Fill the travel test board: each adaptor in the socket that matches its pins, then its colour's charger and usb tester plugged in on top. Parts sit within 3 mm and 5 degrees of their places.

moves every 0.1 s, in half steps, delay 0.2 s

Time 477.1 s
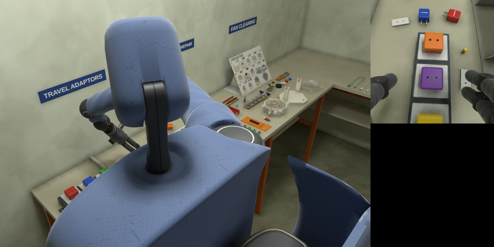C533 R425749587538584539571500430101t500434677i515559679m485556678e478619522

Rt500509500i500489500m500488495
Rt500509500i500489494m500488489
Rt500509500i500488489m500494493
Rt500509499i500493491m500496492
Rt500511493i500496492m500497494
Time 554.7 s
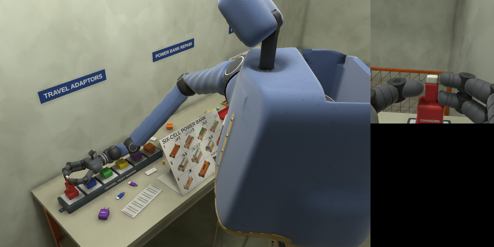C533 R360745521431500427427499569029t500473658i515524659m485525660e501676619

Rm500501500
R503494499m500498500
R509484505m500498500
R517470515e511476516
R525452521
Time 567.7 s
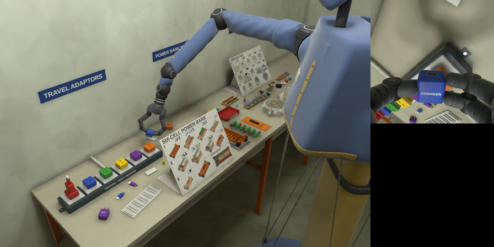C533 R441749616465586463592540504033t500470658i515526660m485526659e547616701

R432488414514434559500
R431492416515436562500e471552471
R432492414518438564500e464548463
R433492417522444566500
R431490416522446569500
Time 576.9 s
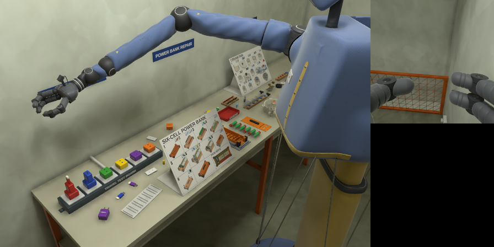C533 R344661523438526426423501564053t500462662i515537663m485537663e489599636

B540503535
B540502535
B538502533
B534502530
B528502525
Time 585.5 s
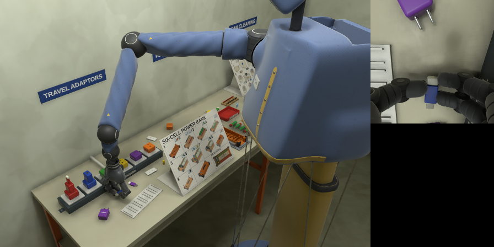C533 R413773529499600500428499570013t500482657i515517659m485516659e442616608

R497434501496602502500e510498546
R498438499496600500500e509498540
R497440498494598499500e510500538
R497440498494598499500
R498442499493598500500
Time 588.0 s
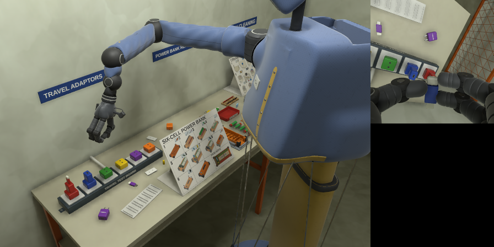C533 R400696532470590468453457423013t500482657i515517659m485516659e463619661

R439526517436576486500e558578564
R454552515435566488500e565594563
R464554514435556492500e571594560
R478560510440544495500e572590556
R487562506441536498500e570588546
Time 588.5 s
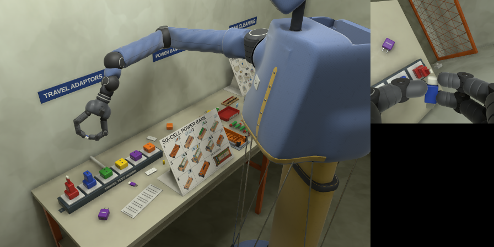C533 R383702536452571448415447506013t500482657i515517659m485516659e476637676

R490560501443532499500e565586536
R492562502442526501500e557576526
R494564503442520503500e551578516
R495564504442516503500e546586504
R495566504441514505500e541598489
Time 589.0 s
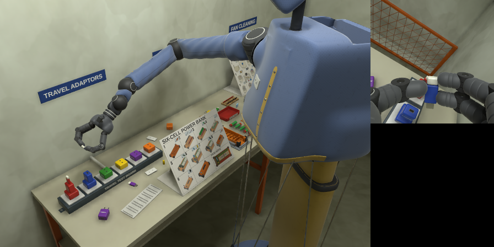C533 R379716537439546435420464549013t500482657i515517659m485516659e490657684

R496570502439510509500
R497574501440508511500
R500566500454506510500
R505552499473504510500
R504532498484502507500t500511494m500489494e506544471
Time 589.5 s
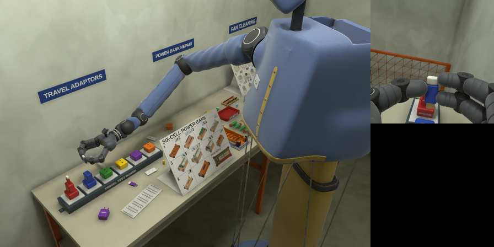C533 R377732538432508427426493567013t500482657i515517659m485516659e499683678

R504518498
R502506497496500502500
R504502498
hold
hold
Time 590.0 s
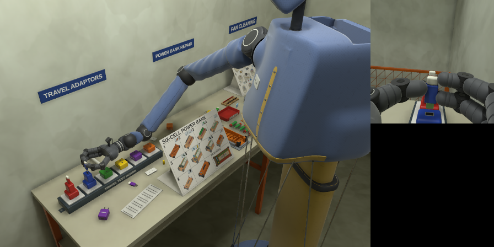C533 R377739539432498427427497568013t500481657i515516659m485516659e500689674

hold
hold
hold
R502496497
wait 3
R501498498
R501502498503500499500
R501504498504500500500
R502504501504500500500
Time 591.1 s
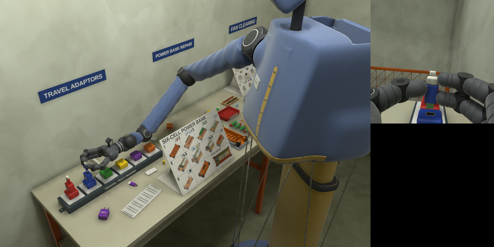C533 R377739538432499427427497568013t500481657i515516659m485516659e500689673

R503506499
R503508499503500499500
R504508498
R501502498
hold
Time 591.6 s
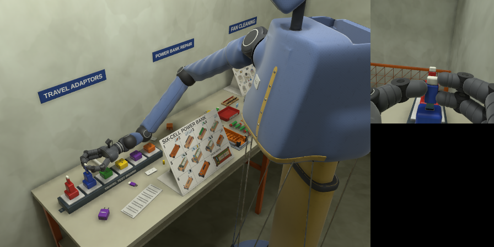C533 R377742539432501427427495568013t500481657i515516659m485516659e500689673

R499498497
hold
R504500498
R504502500
hold
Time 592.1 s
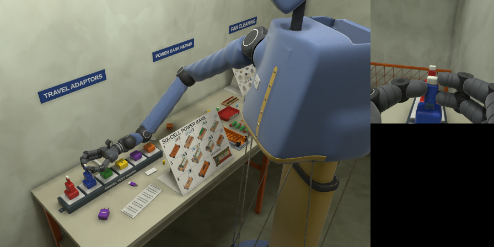C533 R376742538432501427427495568013t500481657i515516659m485516659e500689673

hold
hold
R504504498t500514493i500488495m500487493
R504508498t500520488i500483491m500482489
R504512498t500521488m500481489
R503514499t500522487i500482491m500480489
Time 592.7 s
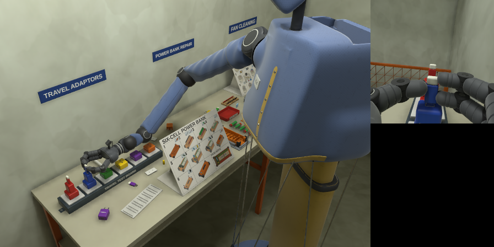C533 R376743538432501427427495568012t500482657i515516659m485516659e500690673

R504514500
R504512500
hold
R503510499
hold
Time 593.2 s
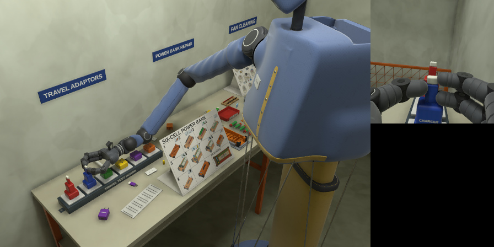C533 R377745539432501427427495568012t500482658i515516659m485516659e500691672

hold
R503504499t500519489i500484492m500482490
R503500499t500508496i500493497m500492496
R503498499t500499500i500500501m500501500
Rt500498500i500502500m500502500
Rt500497500i500503500m500503500
Rt500497499i500504499m500504499
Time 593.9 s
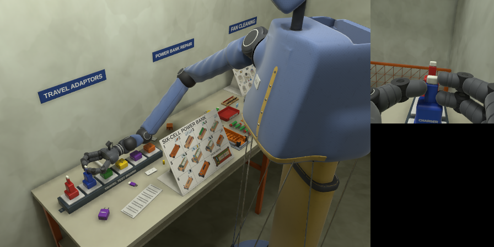C533 R377745539432501427427495568016t500479658i515518660m485518660e500691672

Rt500492501i500508500m500508500
Rt500493500
Rt500496501
Rt500499500
R504494500
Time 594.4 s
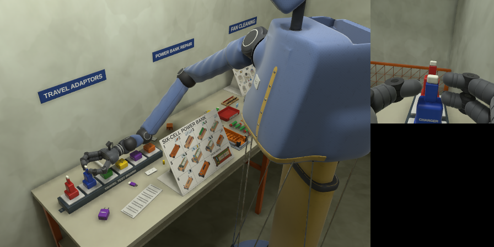C533 R377745539432501427427495568031t500472658i515525660m485525660e500691672

R512482507
R523466516e509476528
R541450524e519464543
R561442526e530458555
R581452515e540468551
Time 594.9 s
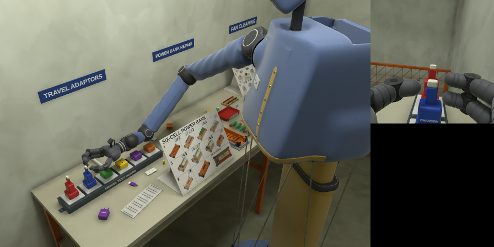C533 R381739542431501427427495568032t500472659i515526660m485526660e503686678

R593468503e540478542
R584482496e534490529
R563490495e523494520
R535496495
R513496498
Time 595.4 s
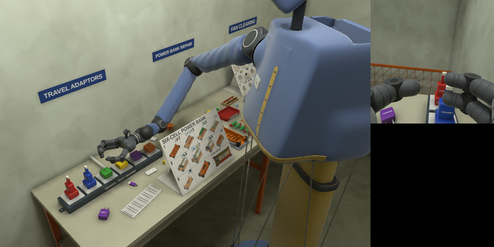C533 R401732544432501427427495568032t500472659i515526660m485526660e511680689

hold
hold
hold
B500499499
B495495491
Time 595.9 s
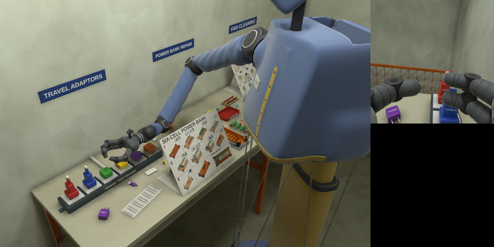C533 R403732544432501427427495568032t500472659i515526660m485526660e512680689

B486487475
B477479457
B470472444
B465469437
B465469436
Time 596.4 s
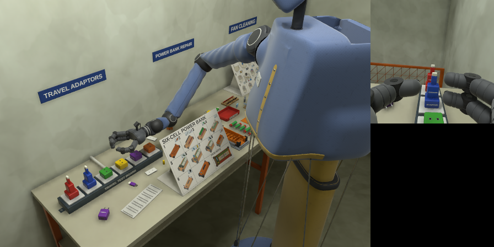C533 R415731584423501437437495577032t500472659i515526660m485526660e538679709

R497498489500500500500 B467471440
R495498488 B474476452
B483484468
B492492484
B495493487
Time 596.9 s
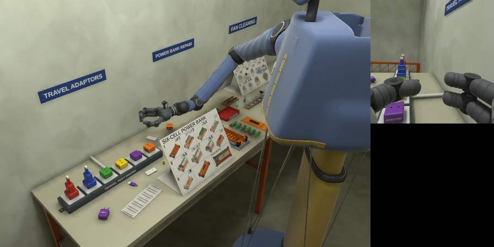C533 R438731628413500450450495587032t500472659i515526660m485526660e584680734

B492486477
B487476462
B482468451
B479463443
B478462441
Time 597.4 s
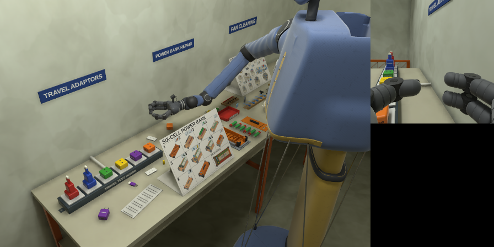C533 R457732663407501462462496592032t500472659i515526660m485526660e612679747

B479464442
B482469449
B486476461
B491485476
hold
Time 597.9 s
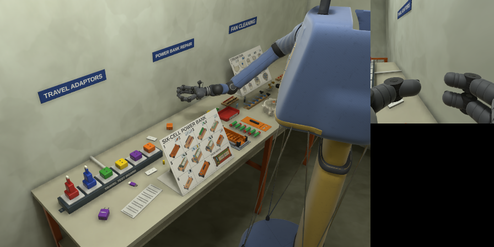C533 R489731704403501478478496597032t500472659i515526660m485526660e660680762

hold
hold
hold
hold
hold
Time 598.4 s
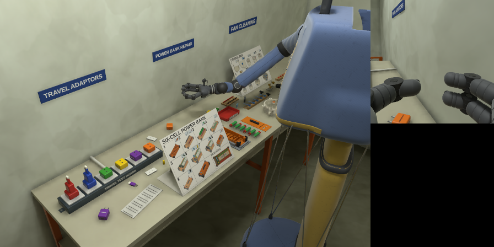C533 R492732708402501480480495598032t500472659i515526660m485526660e665680763

hold
hold
R512502484523496497500t500498500i500502500m500502500
R524508470547492495500t500491502i500510503m500510503
R532508465571488493500t500490503i500510503
